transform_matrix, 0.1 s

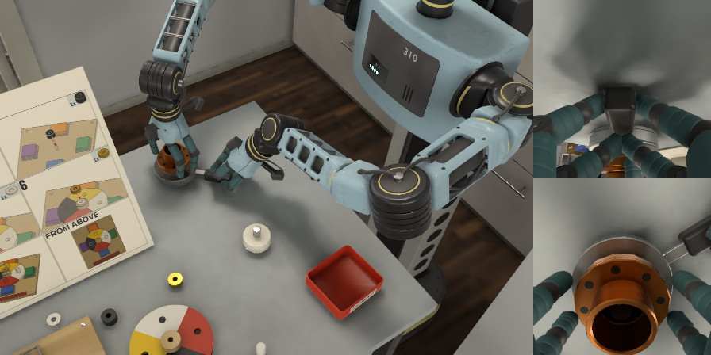R 540 -198 51, 0 0 -100, -21 98 0, 76, tips 19 -46 131, 19 46 131, -19 46 131, -19 -46 131. L 464 -120 26, 41 -46 -79, 74 67 0, 16, tips 19 15 130, 19 -18 131, -19 -5 130, -19 5 130. Camera 796 586 945, -35 -54 -77, -85 52 2
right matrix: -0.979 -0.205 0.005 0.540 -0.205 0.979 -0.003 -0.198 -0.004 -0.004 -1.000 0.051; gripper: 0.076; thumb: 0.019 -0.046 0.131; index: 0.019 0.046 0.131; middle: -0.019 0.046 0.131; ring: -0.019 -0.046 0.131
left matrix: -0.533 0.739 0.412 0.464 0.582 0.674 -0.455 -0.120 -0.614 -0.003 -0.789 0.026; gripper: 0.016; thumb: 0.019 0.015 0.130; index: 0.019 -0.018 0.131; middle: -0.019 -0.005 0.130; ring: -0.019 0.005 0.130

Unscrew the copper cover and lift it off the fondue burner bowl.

right matrix: -0.950 0.311 0.001 0.540 0.311 0.950 0.004 -0.198 0.000 0.004 -1.000 0.050; middle: -0.019 0.045 0.131; ring: -0.019 -0.047 0.131
left matrix: -0.532 0.739 0.413 0.465 0.583 0.673 -0.455 -0.120 -0.614 -0.001 -0.789 0.025; gripper: 0.001; thumb: 0.018 -0.010 0.118; index: 0.019 0.024 0.102; middle: -0.019 0.031 0.101; ring: -0.019 -0.031 0.101
